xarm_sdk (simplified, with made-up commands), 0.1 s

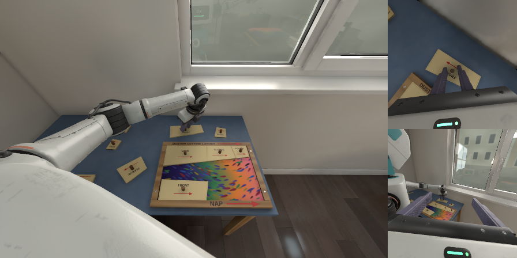R 254 -394 469, 58 80 -13, 80 -59 -8, 128. L 573 296 26, 12 34 -93, 95 -32 0, 32. Base. Head 26 46. Camera 142 35 533, 62 31 -72, 44 -90 0
right.set_servo_cartesian([253.9, -394.5, 469.2, -149.1, -81.0, 23.0])
right.set_gripper_position(850)
left.set_servo_cartesian([573.1, 296.2, 26.1, -179.9, -21.2, 71.1])
left.set_gripper_position(209)
base.move(0.0, 0.0, 0.0)
head.move(26.1, 45.9)

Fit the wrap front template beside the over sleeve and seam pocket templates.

right.set_servo_cartesian([254.0, -394.4, 469.2, -149.1, -81.0, 22.9])
left.set_servo_cartesian([573.4, 296.4, 27.0, -179.6, -20.9, 71.0])
left.set_gripper_position(0)
head.move(25.9, 45.8)
